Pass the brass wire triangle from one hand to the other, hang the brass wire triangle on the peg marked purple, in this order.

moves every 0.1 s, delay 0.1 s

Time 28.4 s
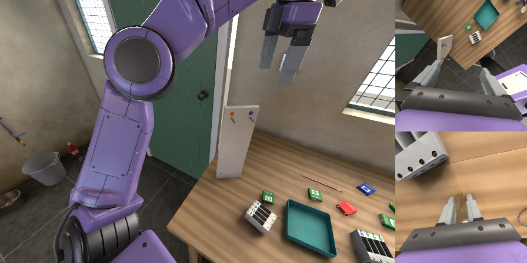C540 R641671261500600500586500448028e618584187 L543536348500600500508500400094e477523315

hold
R499500498500500500488
R498500497500500500481
hold
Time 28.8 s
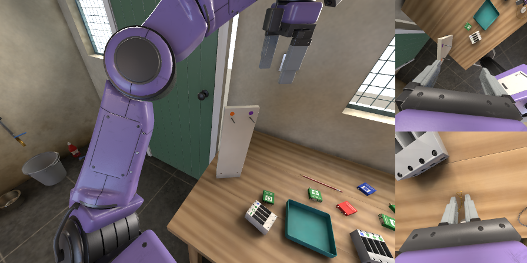C540 R640671260500600500586500448007e618584186 L543536348500600500508500400094e478523315

hold
hold
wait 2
R500500500500500500503
R500500500500500500503
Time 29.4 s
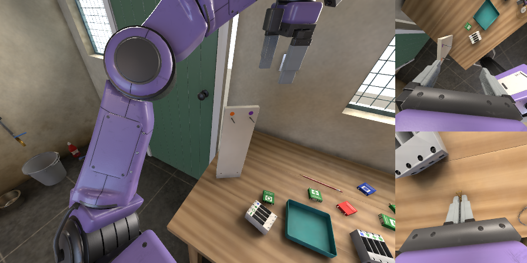C540 R640671260500600500586500448008e618584186 L543536348500600500508500400094e478523315

R500500500500500500497
hold
hold
hold
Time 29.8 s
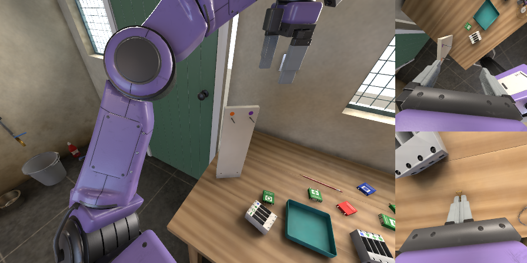C540 R640671260500600500586500448004e618584186 L543536348500600500508500400094e478523315

hold
hold
R500500501
hold
hold
hold
R500500500500500500495
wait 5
